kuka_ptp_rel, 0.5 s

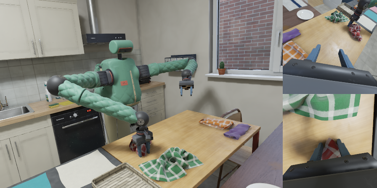R joints 102 53 -124 103 -88 64 53, 759 -342 142, 0 0 -100, -9 -100 0, 46. L joints 103 69 -106 132 79 -32 14, 664 178 368, 45 -64 -62, -82 -58 0, 59. Torso joints 693. Base. Camera 1498 -898 707, -77 60 -23, 63 78 -8

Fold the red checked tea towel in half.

R: PTP_REL {A1 0.05, A2 0.13, A3 0.00, A4 0.21, A5 -0.36, A6 -0.22, A7 0.20}
R: GRIP(39.1)
